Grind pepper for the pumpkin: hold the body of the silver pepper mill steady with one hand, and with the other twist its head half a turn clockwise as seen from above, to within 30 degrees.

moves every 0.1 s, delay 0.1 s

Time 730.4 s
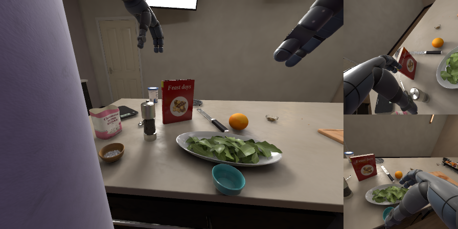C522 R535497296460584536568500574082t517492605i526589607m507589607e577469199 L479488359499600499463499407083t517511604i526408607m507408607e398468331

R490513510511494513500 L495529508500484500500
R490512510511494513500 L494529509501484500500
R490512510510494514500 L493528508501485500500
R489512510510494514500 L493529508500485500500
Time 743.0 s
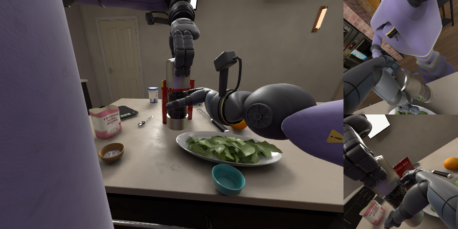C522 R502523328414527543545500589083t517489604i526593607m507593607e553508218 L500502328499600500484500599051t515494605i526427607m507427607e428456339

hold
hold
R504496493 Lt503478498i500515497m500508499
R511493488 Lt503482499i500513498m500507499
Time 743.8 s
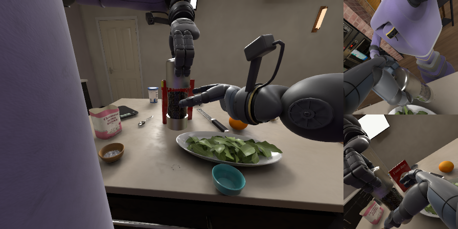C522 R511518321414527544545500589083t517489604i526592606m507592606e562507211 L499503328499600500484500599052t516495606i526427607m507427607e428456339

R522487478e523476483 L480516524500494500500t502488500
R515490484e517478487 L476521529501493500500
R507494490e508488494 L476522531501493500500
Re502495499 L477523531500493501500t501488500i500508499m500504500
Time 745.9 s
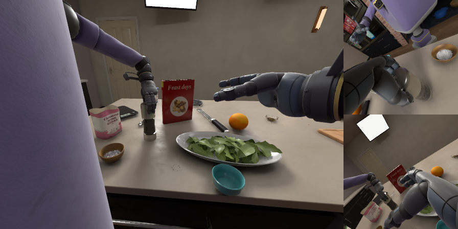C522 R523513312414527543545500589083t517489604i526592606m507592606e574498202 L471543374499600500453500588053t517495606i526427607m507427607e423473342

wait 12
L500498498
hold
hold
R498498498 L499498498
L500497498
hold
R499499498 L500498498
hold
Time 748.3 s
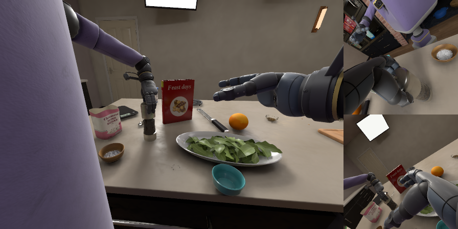C522 R523513312414527543545500589083t517489604i526592606m507592606e573497202 L471543374499600500453500588054t517496606i526427607m507427607e423473341

Lt500505500i500495500m500495500
Lt501514499i500482500m500484500
Lm500484500
L499498498t500509498
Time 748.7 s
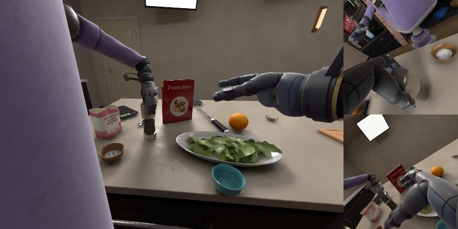C522 R523513312414527543545500589083t517489604i526592606m507592606e573497202 L471544374499600500453500588074t517506605i526416607m507416607e423473341

Lt500503499i500495499
hold
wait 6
L500489498
L500478498
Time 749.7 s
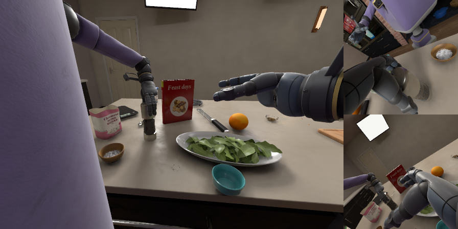C522 R523513312414527543545500589083t517489604i526592606m507592606e573497202 L470544374499600500453500588083t517512604i526408607m507408607e423473341

L500463498
L500453497
L500457497
L500469496
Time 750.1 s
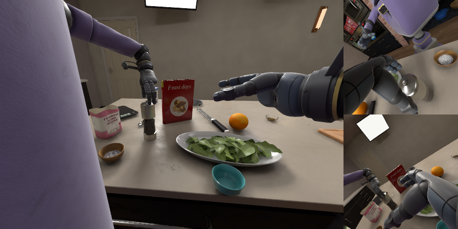C522 R523513312414527543545500589083t517489604i526592606m507592606e573497202 L471529374499600500453499588083t517512604i526408607m507408607e420469340

L500483497499499500500
hold
L499498498500500500500
hold
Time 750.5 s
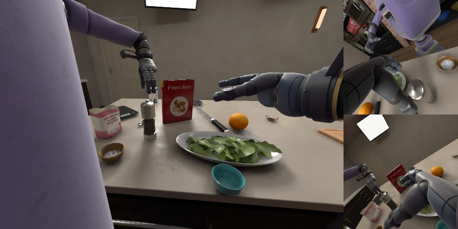C522 R523513312414527543545500589083t517489604i526592606m507592606e573497202 L471521373499600499453500588083t517512604i526408607m507408607e418467340

hold
hold
hold
hold
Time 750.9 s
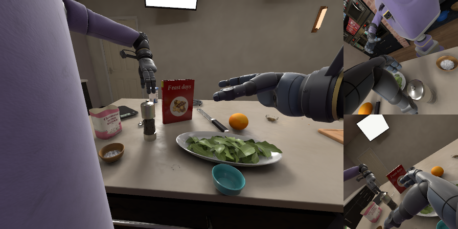C522 R523513312414527543545500589083t517489604i526592606m507592606e573497202 L471521373499600500453500588083t517512604i526408607m507408607e418467339

hold
hold
hold
hold
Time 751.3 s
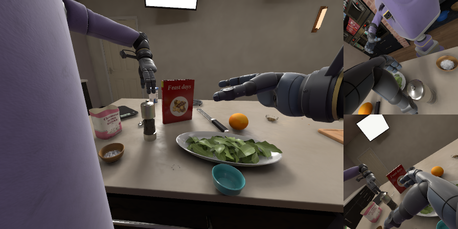C522 R523513312414527543545500589083t517489604i526592606m507592606e573497202 L471521373499600500453500588083t517512604i526408607m507408607e418467340

done
